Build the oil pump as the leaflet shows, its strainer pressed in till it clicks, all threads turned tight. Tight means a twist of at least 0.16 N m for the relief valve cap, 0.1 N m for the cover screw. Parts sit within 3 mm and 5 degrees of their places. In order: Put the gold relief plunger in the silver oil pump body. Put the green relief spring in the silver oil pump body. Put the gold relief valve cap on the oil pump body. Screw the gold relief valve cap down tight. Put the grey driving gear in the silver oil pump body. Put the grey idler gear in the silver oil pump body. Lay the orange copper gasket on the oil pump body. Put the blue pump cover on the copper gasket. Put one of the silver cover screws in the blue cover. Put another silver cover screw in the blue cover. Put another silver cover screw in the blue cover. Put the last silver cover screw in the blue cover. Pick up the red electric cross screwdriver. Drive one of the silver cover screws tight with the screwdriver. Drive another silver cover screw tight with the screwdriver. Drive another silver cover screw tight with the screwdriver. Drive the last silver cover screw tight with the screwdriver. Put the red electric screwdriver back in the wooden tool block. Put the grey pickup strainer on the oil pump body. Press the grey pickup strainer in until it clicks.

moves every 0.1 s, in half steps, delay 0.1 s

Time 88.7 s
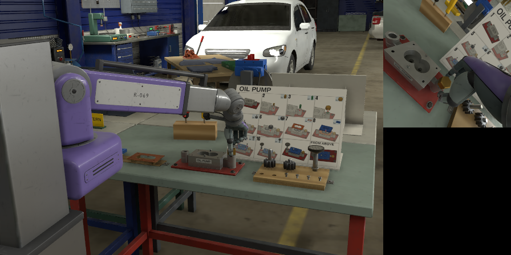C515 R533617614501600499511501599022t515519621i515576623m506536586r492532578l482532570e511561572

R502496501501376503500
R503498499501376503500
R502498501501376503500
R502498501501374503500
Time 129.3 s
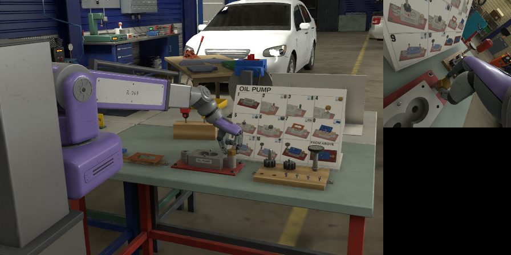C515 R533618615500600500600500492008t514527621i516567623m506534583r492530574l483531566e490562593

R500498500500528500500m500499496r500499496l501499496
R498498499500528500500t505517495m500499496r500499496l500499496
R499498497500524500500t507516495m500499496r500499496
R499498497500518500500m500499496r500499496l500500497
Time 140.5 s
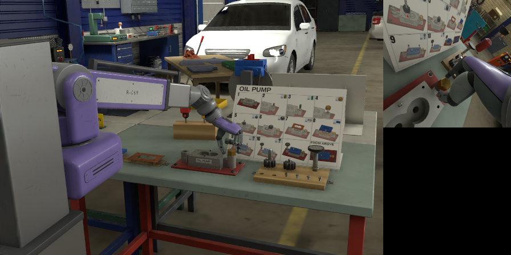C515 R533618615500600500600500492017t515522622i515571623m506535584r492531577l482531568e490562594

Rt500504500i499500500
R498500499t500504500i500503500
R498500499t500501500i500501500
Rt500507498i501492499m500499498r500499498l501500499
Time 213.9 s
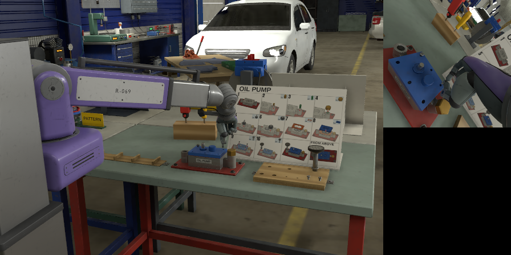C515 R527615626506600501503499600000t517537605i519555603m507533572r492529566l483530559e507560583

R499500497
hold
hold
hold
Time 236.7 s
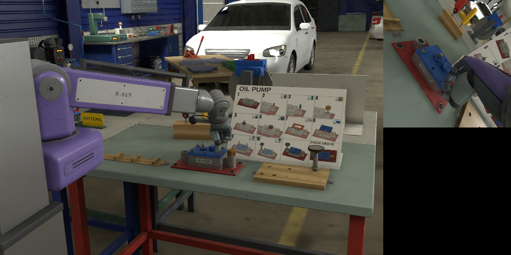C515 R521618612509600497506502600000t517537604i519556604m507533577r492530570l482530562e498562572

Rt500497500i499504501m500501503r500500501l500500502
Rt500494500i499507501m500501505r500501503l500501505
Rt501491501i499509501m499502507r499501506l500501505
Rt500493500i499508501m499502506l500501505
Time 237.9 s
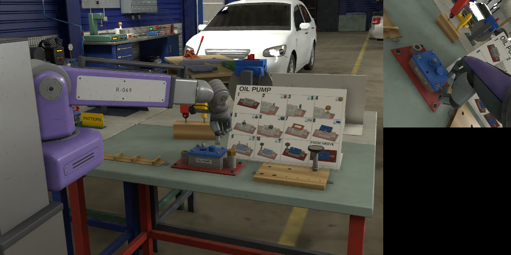C515 R521610612509600497506502600008t518528604i518568606m506536587r491532578l481533570e498555572

hold
Rt500499501
Rt501495506i499507507m499504505
Rt501484514i501519514m498517524
Rt499472516i503529513m498545535
Rt499469512i506527506m500555530
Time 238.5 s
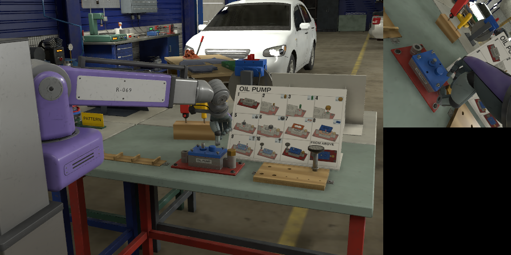C515 R521610612509600497506502600028t519519614i517580617m505545602r491532578l481533570e498554572

Rt497477505i505515501m502547513
Rt498488501i504507499m502531502
Ri502504500
hold
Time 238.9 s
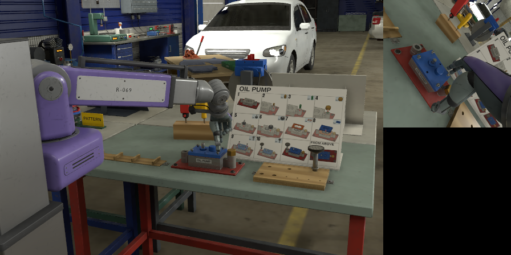C515 R521610612509600497506502600093t516491622i523601620m506601623r491532578l481533570e498554572

R497492512501500498500t499502500i500499501m500496500
R489476541505502493500t499506500i500495502m500491500
R479462573508506488500t500510500i500492503m500489500
R471452592512508486500t500511500i500490503m500490500
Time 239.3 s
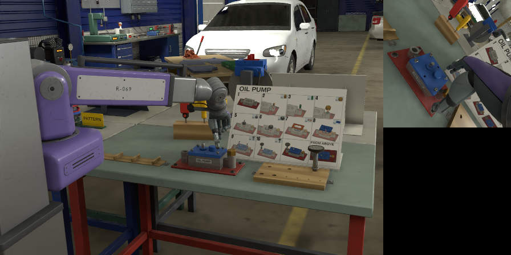C515 R520607617511599499507501600090t515494622i524600620m506598623r491532578l481533570e497553574

R469448600513508485500t500510499i500489502m500490499
R469444602513508485500t500510500i500489502m500491500
R470444605513508485500t500508500i500496501m500496500
R470444605514508483500t500502500i500496500m500497500
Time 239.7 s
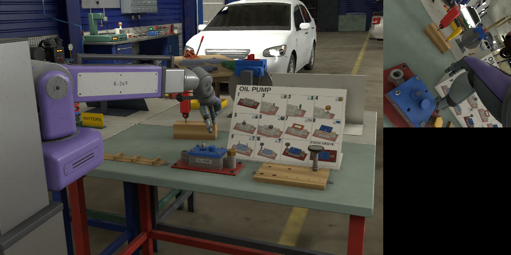C515 R515598636521598505512493599065t515507622i524587623m506586623r491532578l481533570e488548586

R470446605514508483500t499500500
R470448605513508485500t500501500
R471448606512506489500t500501500m500498500
R471450606510506492500t501511499i499494500m500494499r500499498l501499499
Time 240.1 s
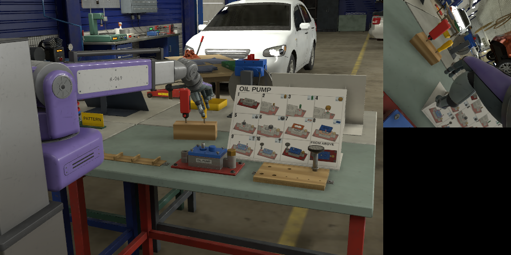C515 R509588656531594511517484597060t515509622i524584623m506584623r491532578l481533570e478543601

R471452606509506494500t500501500i500499500m501500500r500499500l501500501
R470456608i500501500m500502500
R472460609503502502500r500500501
R472462612500502507500m500501500
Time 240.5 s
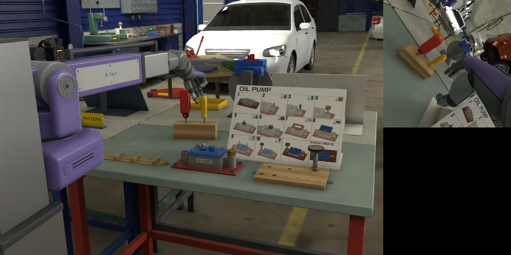C515 R504579677534593514519479596056t515512622i524583623m506584623r491531578l482532570e472537619

R474468613497502515500
R473474615493498522500
R474482616488496528500r500500499
R474488616486494534500
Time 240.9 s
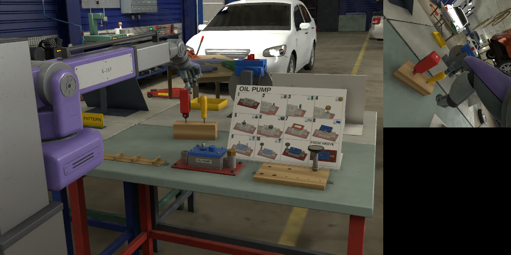C515 R498574699524597510521485596058t515511622i524584623m507584623r491531579l482532571e472530641

R478494606486494534500
R482508590489496531500
R488516564491496523500
R492516533
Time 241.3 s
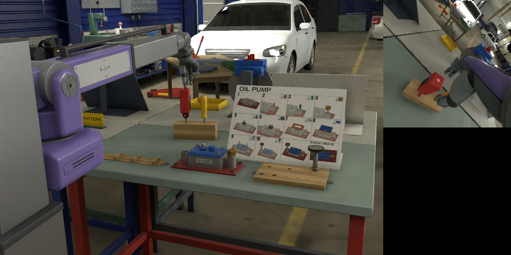C515 R494574718503600501520498598058t515511622i524584623m507584623r491531579l482532571e478525665

R498508511
hold
hold
hold
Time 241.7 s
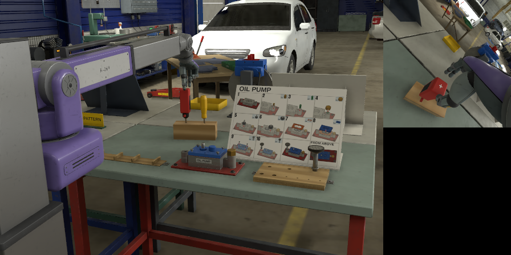C515 R493576721500600500519500598058t515511622i524584623m507584623r491531579l482532571e480527670

hold
hold
hold
R501498496
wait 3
R496516492500498500500t500503500i500497500m500497500
R491536489t500505500i500495500m500495500
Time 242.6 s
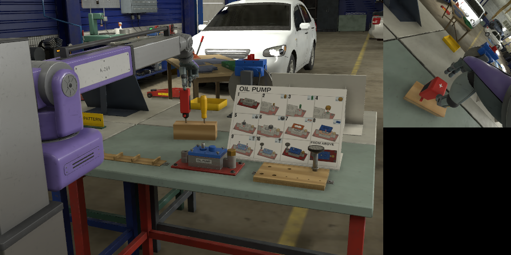C515 R493576721500600500519500598058t515511622i524584623m507584623r491531579l482532571e480527670

R491550489500496500500i500495500m500495500
R495552494i500495500m500495500
R498544496t500502500i500495500m500495500
R499534497i500495500m500495500
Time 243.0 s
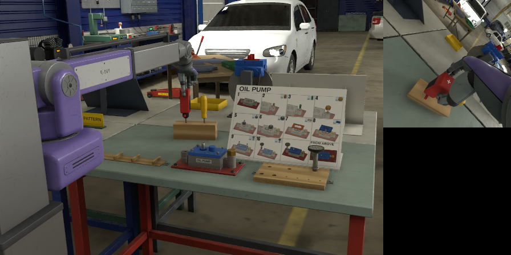C515 R491585720500600500517500598048t515515622i524579623m506579623r491531579l482532571e480534669

R499518497t500502500i500495500m500495500
Rt500502500i500495500m500495500
Rt500503500i500499500m500501500
Rt500504500i500501500m500502500
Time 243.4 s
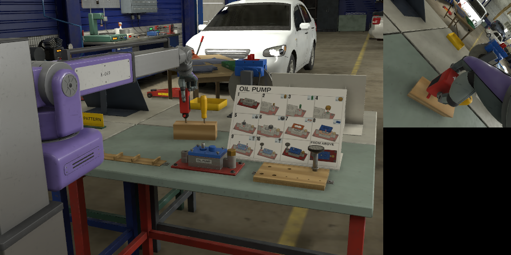C515 R491589719500600500517500598041t515517622i524573623m506573623r491531578l482532571e479538668

Rt500506499i500496500m500496499
Rt501520495i499487498m499487497r500499496l501500497
Rt503533488i498479496m499481494l501499496
Rt504537485i497478495m499480493r500499496l502499496
Rt504539484i497477494m499479492r500499496l502499496
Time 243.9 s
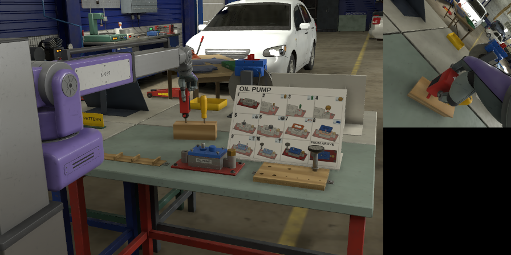C515 R491589719500600500517500598036t515520622i524572623m506571623r492531576l482532568e479538668

Rr500499496l502500496
Rt504538484r500499496l501499496
Rr500499496l501499496
Rr500499496l500499496
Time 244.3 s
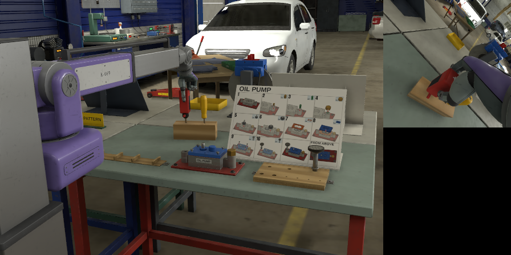C515 R491589719500600500517500598036t515521622i523572623m505571623r492530572l484531563e479538668

R501484498
R501460498r500499496
R501426496500502500500r500499496l500501498
R500400493500504500500
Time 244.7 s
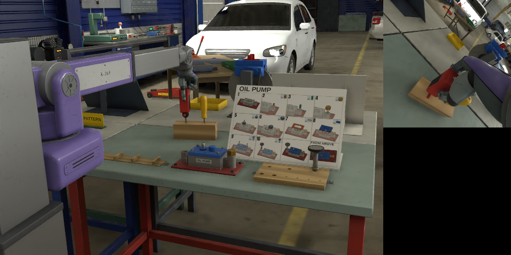C515 R491587720500600500517500598036t515521622i523572623m505571623r492529568l483530559e480536668

R502400479500514500500
R504426462500526500500t503538484r500501497
R508460445500536500500
R507482440500542500500
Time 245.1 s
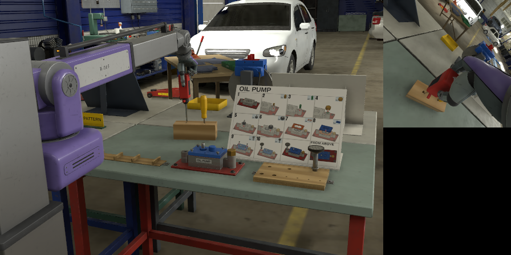C515 R492571716500600500526500597036t515520622i523572623m505571623r492528565l483531557e478522665

R508492438500544500500
R508496438498544499500
R508496438498542499500
R508496438498542499500
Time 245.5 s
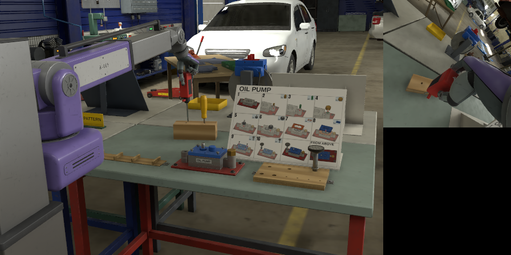C515 R493569705500600500551500586036t515520622i523571623m505571623r492529564l483531557e472521656

R507496440501542498500
R507496440501544498500
R507496440500544500500
R507496440498542499500
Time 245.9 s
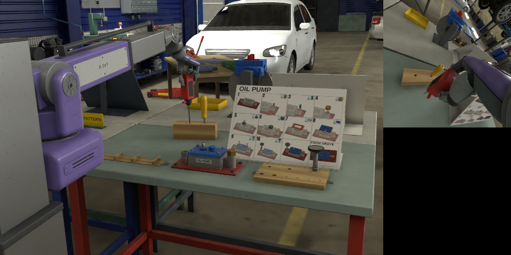C515 R495569694500600500573499568036t515520622i523571623m505571623r492529564l483531557e467521649

R508496438498542499500
R507496437498542499500
R508496438498544499500
R507496440498544499500
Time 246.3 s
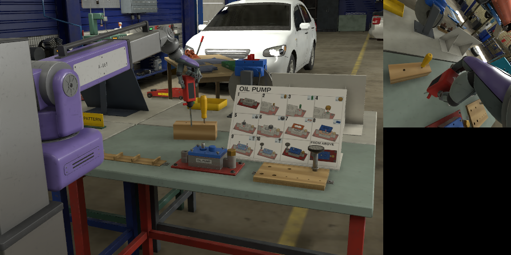C515 R496569682501600500589499545036t515520622i523571623m505571623r492529564l483531557e463521643

R507496440500544500500
R508496438500542500500
R508496438500542500500
R508496438498544499500
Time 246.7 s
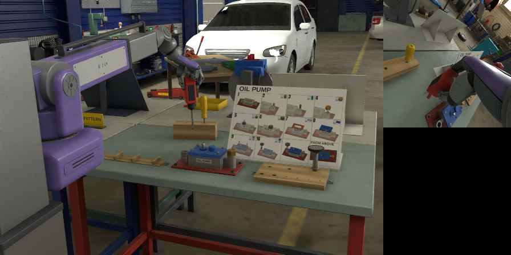C515 R498569671501600500598499518036t515520622i523571623m505571623r492529564l483531557e461521639

R508496438497544501500
R508496438497544501500
R508496438500542500500
R507496440500542500500
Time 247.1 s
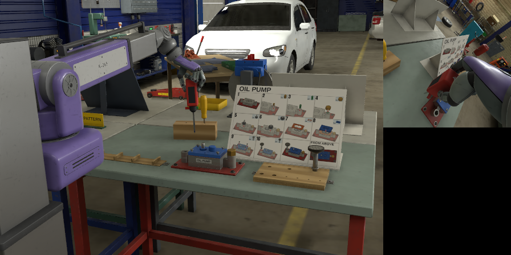C515 R500569660501600499599499490036t515520622i523571623m505571623r492529564l483531557e461521636

R508496438500542500500
R510496439497544501500
R508498438497544501500
R508500438498542499500
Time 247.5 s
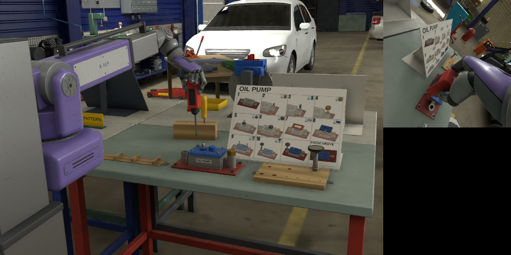C515 R501568649502600500593498463036t515520622i523571623m505571623r492529564l483531557e463521633

R507504444500538500500
R507508451500534500500
R505508465499526502500
R503506478t502538484l501500500
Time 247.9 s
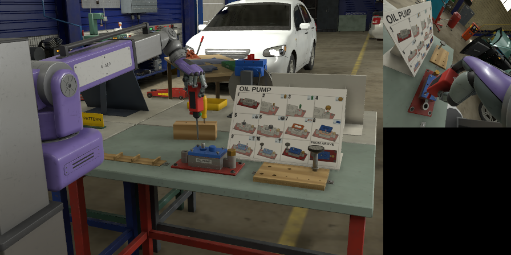C515 R503570638502600499580498441036t515520622i523571623m505571623r492529564l483531557e466522630

R501504491
R499502497500502500500
hold
R498496499500500500500
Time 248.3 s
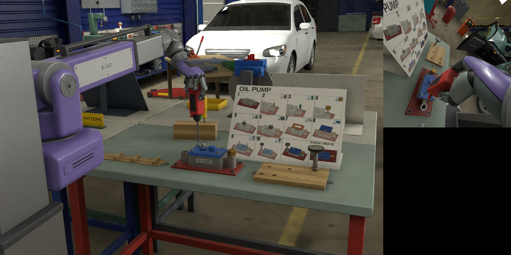C515 R503571636501600499577498436036t513520622i523571623m505571623r492529564l483531556e467524629

R499496497
hold
Rt506538484
hold
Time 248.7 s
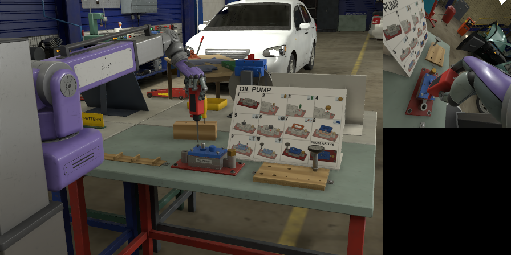C515 R503571636501600498576498436036t512520622i523571623m505571623r492529564l483531556e467524629

R501498503
R500500507
hold
R500500500
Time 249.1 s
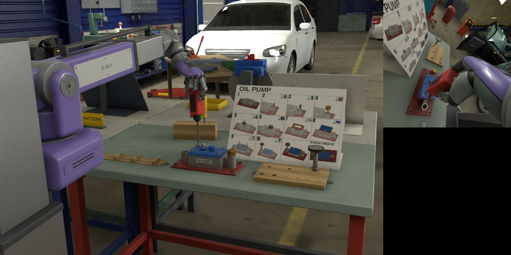C515 R503572637501600498577498436036t513520622i523571623m505571623r492529564l483531556e467524630

hold
R499498497
hold
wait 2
R499498497
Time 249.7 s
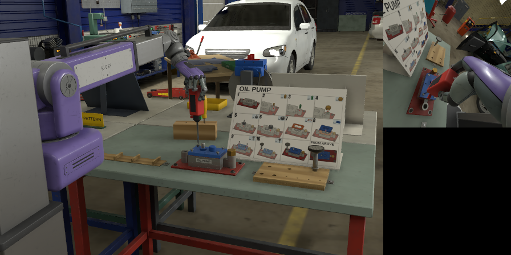C515 R503572637501600498577498436036t513520622i523571623m505571623r492529564l483531556e467524630

R498500499
R498502499
R499504497
hold
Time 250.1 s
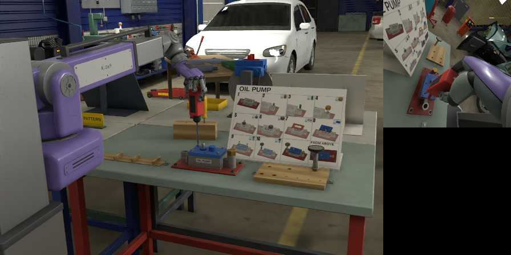C515 R503573637501600498577498436036t513520622i523571623m505571623r492529564l483531556e467525630

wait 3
R500502500
R500504500
R501506498
R499508497500502500500
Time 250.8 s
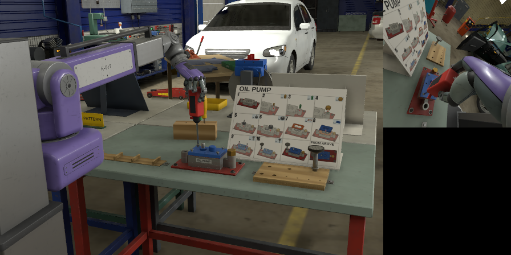C515 R503573637501600499576498436036t513520622i523571623m505571623r492529564l483531556e467525630

hold
hold
R501508498t506539484
hold
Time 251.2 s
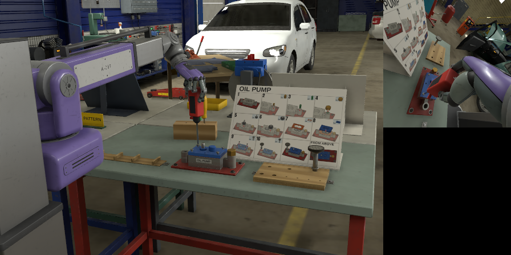C515 R503574637501600499576498435036t513520622i523571623m505571623r492529564l483531556e467526631

R501508498
R500508500
R500510500500502500500
hold
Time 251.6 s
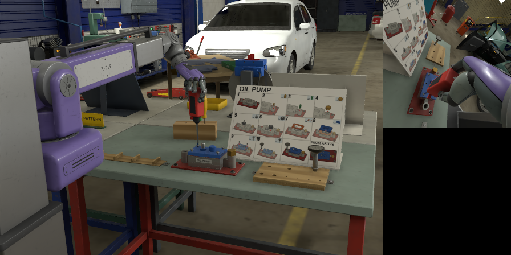C515 R503574637501600499576498435036t514520622i523571623m505571623r492529564l483531556e467526630

R501508498
hold
R501508498
hold
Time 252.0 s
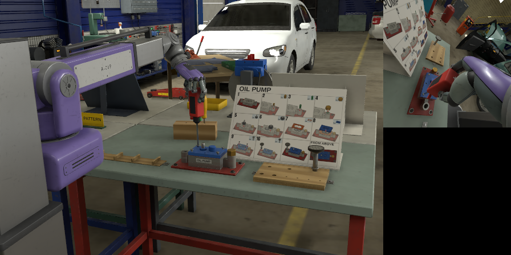C515 R503574637502600499575498434036t514520622i523571623m505571623r492529564l483531556e467526631

R501510498500502500500
hold
hold
R500508500
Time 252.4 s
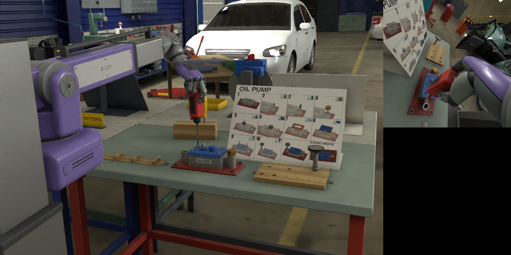C515 R503574637502600499575498434036t514520622i523571623m505571623r492529564l483531556e467526631

hold
R500508500
R501510498
R501510498500502500500
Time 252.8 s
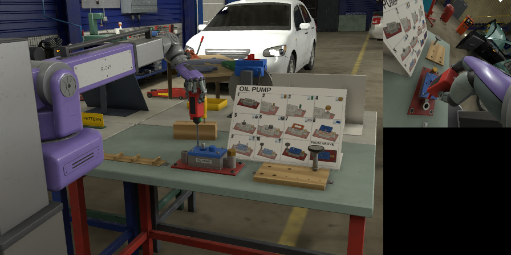C515 R503574637502600499575498434036t514520622i523571623m505571623r492529564l483531556e467526631

hold
hold
hold
hold
